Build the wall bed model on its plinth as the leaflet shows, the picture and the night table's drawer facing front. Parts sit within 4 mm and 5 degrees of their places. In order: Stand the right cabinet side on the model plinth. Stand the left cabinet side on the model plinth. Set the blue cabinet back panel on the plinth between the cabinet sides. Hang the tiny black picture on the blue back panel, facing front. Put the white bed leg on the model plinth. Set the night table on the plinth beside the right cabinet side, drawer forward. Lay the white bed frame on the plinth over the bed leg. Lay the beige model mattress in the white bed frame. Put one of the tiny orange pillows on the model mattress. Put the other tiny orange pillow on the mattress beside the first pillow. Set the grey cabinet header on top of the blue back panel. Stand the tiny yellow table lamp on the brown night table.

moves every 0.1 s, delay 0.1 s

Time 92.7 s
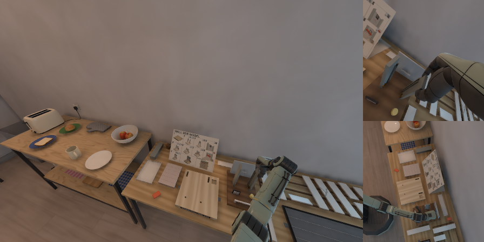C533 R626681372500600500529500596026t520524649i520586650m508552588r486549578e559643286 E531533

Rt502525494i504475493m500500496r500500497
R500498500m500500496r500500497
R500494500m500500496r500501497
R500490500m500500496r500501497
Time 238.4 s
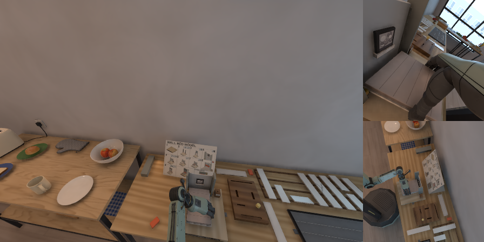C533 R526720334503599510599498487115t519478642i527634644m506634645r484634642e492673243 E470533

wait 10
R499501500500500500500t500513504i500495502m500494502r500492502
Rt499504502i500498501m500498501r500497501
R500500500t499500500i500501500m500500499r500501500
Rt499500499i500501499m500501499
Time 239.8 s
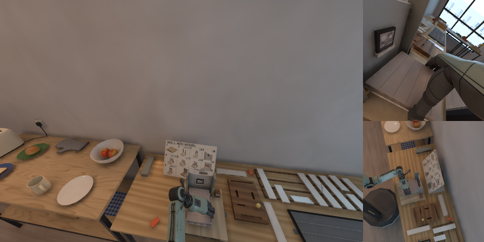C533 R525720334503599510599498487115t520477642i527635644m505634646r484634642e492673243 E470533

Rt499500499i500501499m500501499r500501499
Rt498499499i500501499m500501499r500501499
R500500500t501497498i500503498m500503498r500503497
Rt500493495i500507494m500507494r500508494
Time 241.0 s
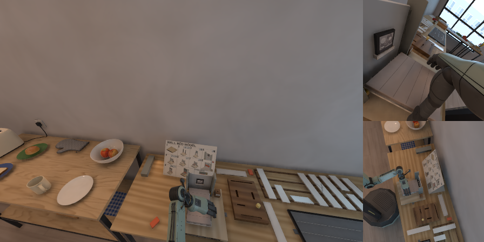C533 R526718334503599510599498487115t520467636i527645635m505646637r484646632e492673243 E470533

R499485495
R499486492
R499489492
R499494495
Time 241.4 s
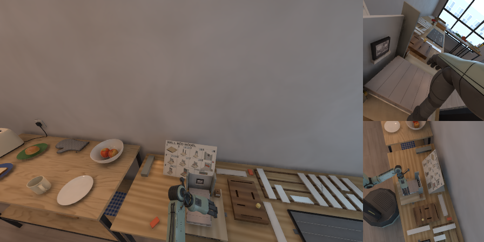C533 R525712331503599510599498487115t519467636i527645636m505646637r484646632e492673241 E470533

hold
hold
hold
hold
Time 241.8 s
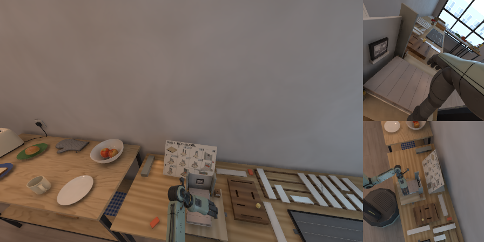C533 R525711331503599510599498487115t519467636i527645636m505646637r484646632e492673241 E470533

Rt500502501i499498502m500491502r500498501
Rt503507505i496492507m499456502r499476506
Rt499514509i494485510m501422481r500426495
Rt501517510i494482510m502423459r502412465
Rt501513507m503453454r503433447
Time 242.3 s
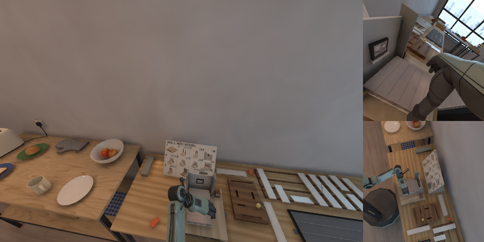C533 R525711331503599510599498487115t521473641i523638642m505600637r483615638e492673241 E470533

Rt501508503m501483471r503473458
Rt499503501m501496489r501494481
Rm500499496r501499492
R500499501500499500500t499506501i500499500r500500494
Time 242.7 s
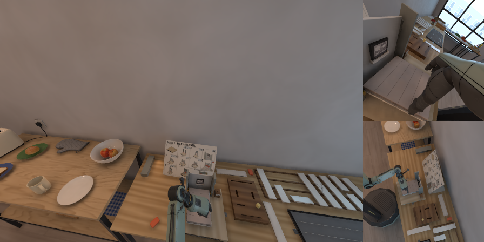C533 R525711331503599510599498487083t521487647i520625648m508553592r486549586e492673241 E470533

R499493504501495498500t500510501i500495501
R497486508502491495500t500512501i500493501
R496481511502487493500t500511500i500491501
R496479514503485492500t500511500i500490500
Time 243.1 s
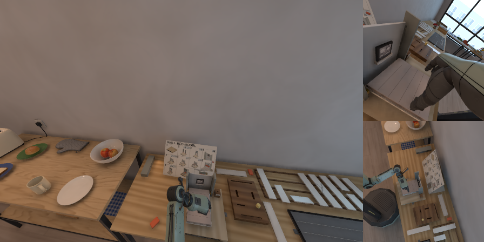C533 R524708333506599511600495494071t520496649i520620649m508553590r486549580e492673240 E470533

R496478515503485492500t500511500i500490500
R496478515503484492500t500506500i500490500
R496478514503484492500t500504500i500494500
R496478513503484492500t499500500i500498500
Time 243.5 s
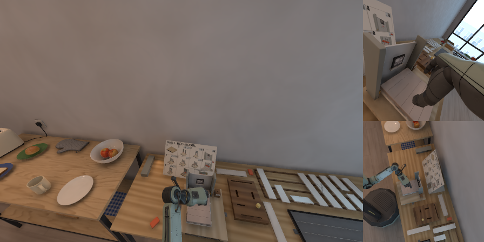C533 R523698339514597517597483518052t520509649i520607650m508553590r486549580e492674238 E470533

R496478514503484492500t500506500i500495500m500499499r500500499
R496479514503484492500t500501500i500498500m500499500r501500500
R496479514503484493500t500504500i500494500m500500499
R496478514503484493500t500498500i499500500m500500501
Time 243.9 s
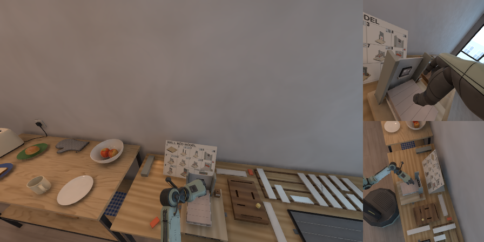C533 R522688346521594525587470540045t520512649i520601650m508552589r486549579e492673235 E470533

R497478514504484492500
R497479514504484492500i500502500r499500500
R497479514503484492500
R496479514503484492500m500500499
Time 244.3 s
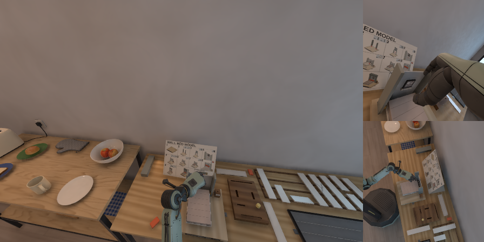C533 R520678353525590535570458558047t520511649i519601650m508552590r487549580e492673233 E470533

R496479513503484493500
R496480511503484493500
R495482510504484492500
R494484508504484492500
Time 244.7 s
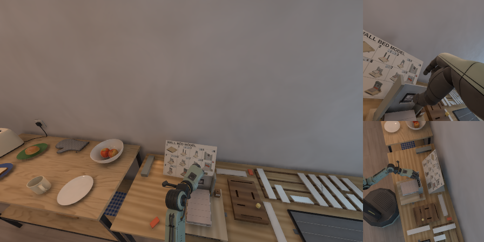C533 R518669359525586544549449571047t520511649i520602650m508552589r486549580e492673232 E470533

R493486506503484492500
R492487505503484492500
R492489503503484493500
R492491501503484493500
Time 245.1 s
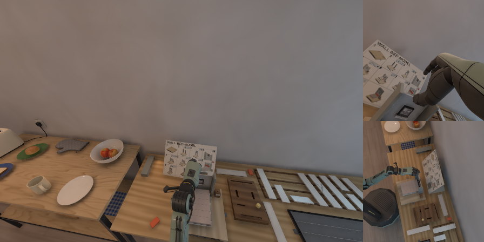C533 R516663362524581553526442577047t520511649i520602650m508552589r486549580e491673231 E470533

R490492499503484492500
R489494498503484492500
R489496497503485493500
R490497496502487494500
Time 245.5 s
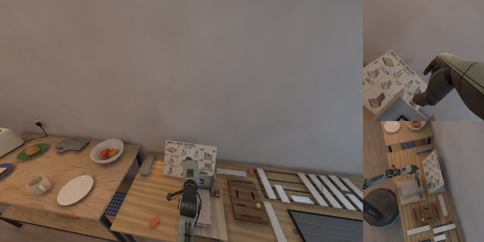C533 R511658363519575563496436577047t520511649i520602650m508552589r486549580e490673228 E470533

R492499497501490495500
R495499498501492497500
R497499499
hold
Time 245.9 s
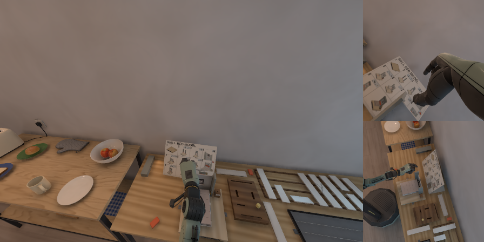C533 R507657361514572568479436573047t520511649i520602650m508552589r486549580e489673227 E470533

R500500500500500500500
hold
R499500499500499500500
R496500498501495498500
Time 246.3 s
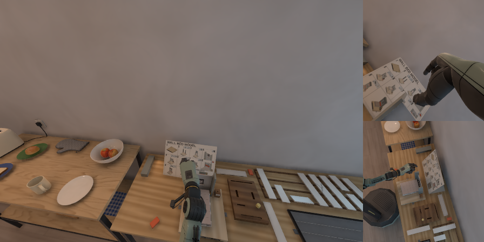C533 R507657361514572568478435573047t520511649i520602650m508552589r486549580e489673227 E470533

R493499496502491495500
R490499494502488493500
R488499494502485493500
R487499494502484493500
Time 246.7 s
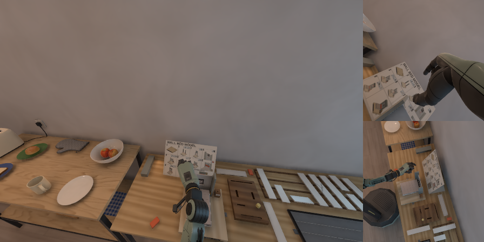C533 R503656359509569571462436567047t520511649i520602650m508552589r486549580e488673227 E470533

R487499494502484492500
R488500493502484492500
R488501493502484493500
R487504492502484493500
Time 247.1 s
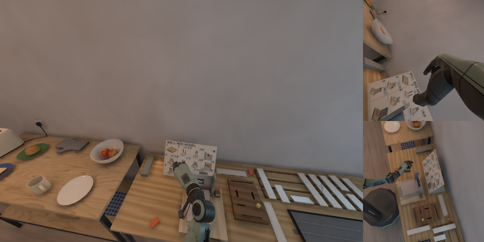C533 R497656356499566575440440553047t520511649i520602650m508552589r486549580e488673229 E470533

R487506492503484493500
R488508491503484493500
R488511490502484492500
R487515489501485492500
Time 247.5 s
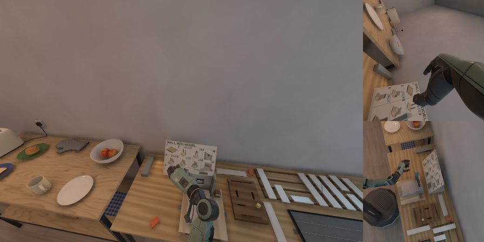C533 R491659353489563577423446533047t520511649i520602650m508552589r486549580e489673232 E470533

R487518488501485493500
R487521487502484493500
R487524487502484492500
R487527485502484492500
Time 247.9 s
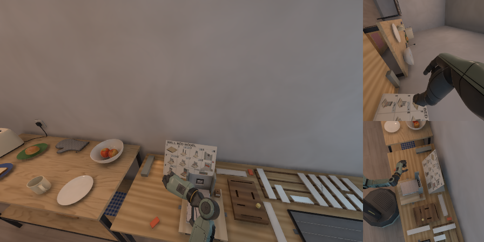C533 R484667347478562575411455511047t520511649i520602650m508552589r486549580e489673233 E470533

R487530484502484493500
R487533483501485493500
R486534483501485492500
R486536483502484492500
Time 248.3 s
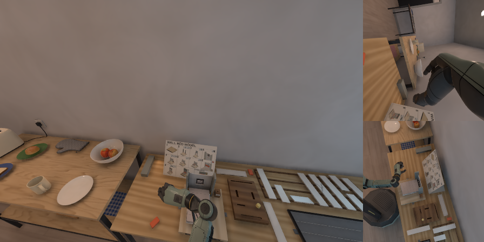C533 R478681340468563571407466489047t520511649i520602650m508552589r486549580e489673232 E470533

R487537483502484492500
R487537482502485492500
R487536482502485492500
R486536482502484492500
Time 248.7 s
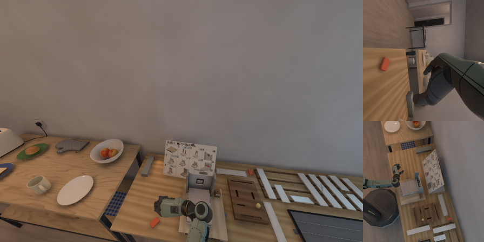C533 R472695332461564566408477468047t520511649i520602650m508552589r486549580e489673230 E470533

R486536482501484492500
R487536483501485492500
R487536483502485492500
R487533484502485492500
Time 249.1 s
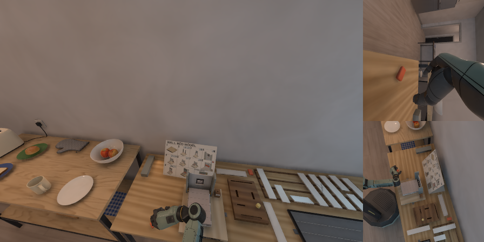C533 R465714323453567557418490444047t520511649i520602650m508552589r486549580e489673229 E470533

R489529485501487493500
R492523489501490495500
R494516492501493497500
R497508496500497498500
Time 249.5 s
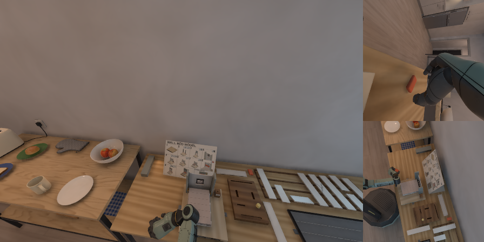C533 R461726317449570550429499430047t520511649i520602650m508552589r486549580e490673230 E470533

hold
R500499500
hold
hold
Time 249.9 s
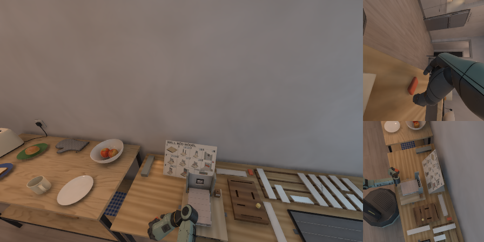C533 R460727317450571550430500429047t520511649i520602650m508552589r486549580e490673229 E470533

hold
R497507502500503500500
R495514505500506500500
R494518506
R495518505
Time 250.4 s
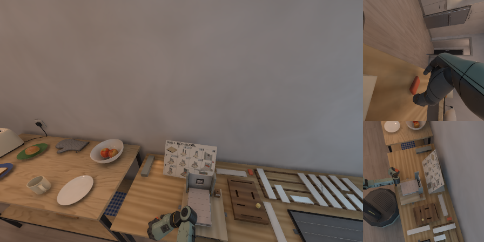C533 R459730318452571552427500432047t520511649i520602650m508552589r486549580e490673229 E470533

R497511503
hold
R500500500
Rt500502500i500498500
